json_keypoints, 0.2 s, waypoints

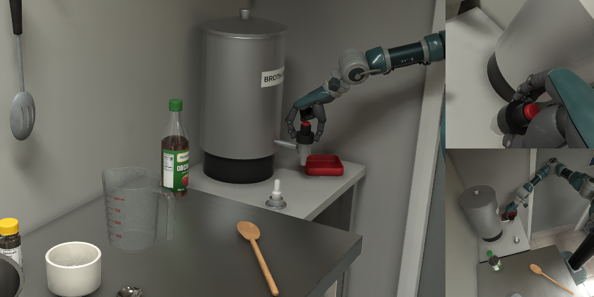R 509 -380 146, 0 0 -100, 100 2 0, 44, tips 14 18 124, 24 77 125, 6 77 126, -10 42 56, -22 42 51. Base. Camera -51 1382 776, 39 -86 -35, -91 -42 3
{"arm": {"points": [508.7, -380.8, 265.9, 477.2, -380.9, 145.8, 541.1, -379.8, 146.0], "thumb": [14.3, 18.2, 124.5], "index": [24.1, 77.4, 125.2], "middle": [5.9, 76.9, 125.6], "ring": [-10.1, 42.5, 55.8], "little": [-21.8, 41.8, 50.5]}, "base": [0.0, 0.0, 0.000]}

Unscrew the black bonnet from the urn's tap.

{"arm": {"points": [509.5, -380.9, 265.2, 482.4, -357.8, 145.3, 536.6, -402.7, 145.0], "thumb": [14.3, 14.2, 124.5], "index": [24.1, 79.2, 125.2], "middle": [5.9, 79.6, 125.7], "ring": [-9.6, 41.3, 56.8], "little": [-21.8, 40.8, 52.5]}, "base": [0.3, -0.7, 0.000]}
